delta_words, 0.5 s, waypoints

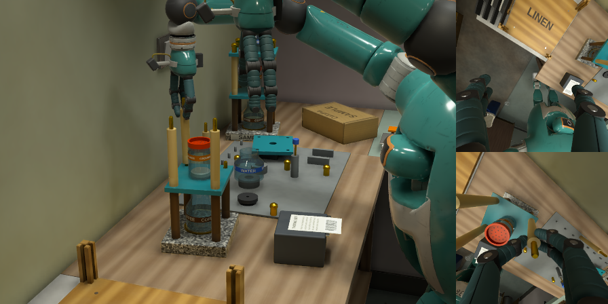R -105 410 1399, -1 100 0, -38 -1 92, 10, tips 0 -14 145, 12 12 147, -12 14 146. L 35 235 919, 0 100 0, -16 0 99, 126, tips 0 75 145, 12 -74 147, -12 -74 147. Base. Camera 703, 0 34 94, 100 1 0

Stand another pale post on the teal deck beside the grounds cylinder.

R right 2 down 12 near 4 tipaway 1 tipleft 1 close 10t500520490i500483493m500485494 L right 0 B500500500
